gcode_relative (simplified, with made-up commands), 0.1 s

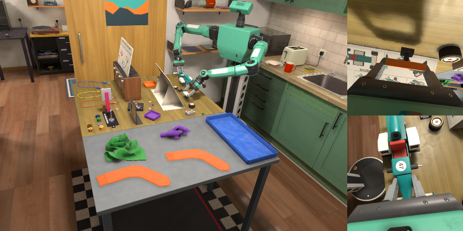R 432 -345 69, 21 50 -84, 92 -39 0, 33. L 728 0 69, 63 -30 -71, 44 90 1, 88. Base. Camera 2180 1169 954, -64 -57 -51, -69 72 6

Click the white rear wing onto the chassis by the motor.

T1 G91 G1 X0.0 Y0.0 Z0.0 A0.0 B0.0 C0.0 S0.8
T2 G91 G1 X-7.6 Y-4.9 Z6.6 A0.1 B0.0 C-3.4 S78.2
